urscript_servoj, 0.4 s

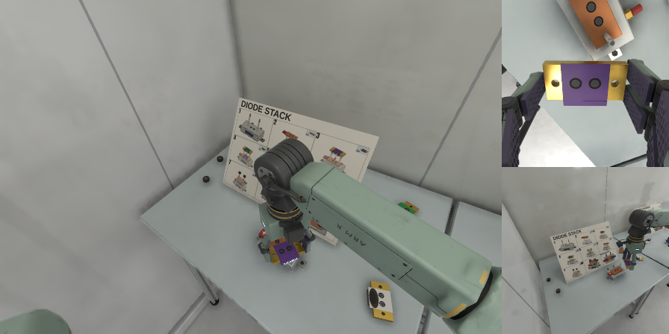R joints 31 113 -66 122 -58 96 23, 504 218 114, 0 0 -100, 96 -26 0, 75. Torso joints 591. Base. Camera 332 11 612, 36 64 -67, 81 -57 -11
servoj([0.5355, 1.9737, -1.1602, 2.1241, -1.0079, 1.6786, 0.3997])
rq_move(95)
set_torso([0.591])
set_base([0.000, 0.000, 0.0000])

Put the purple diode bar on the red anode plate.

servoj([0.4219, 1.9849, -1.2078, 2.0056, -1.0423, 1.6921, 1.0871])
rq_move(110)
